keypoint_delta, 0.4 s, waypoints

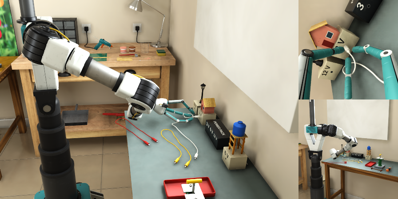R 222 664 1267, 94 34 8, -34 94 -2, 22, tips 0 -17 200, 15 9 200, -15 9 199. Camera 703, 0 41 91, 100 -1 0

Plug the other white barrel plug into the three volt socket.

R503450505475544400458544419t500500500i500500499m500500500
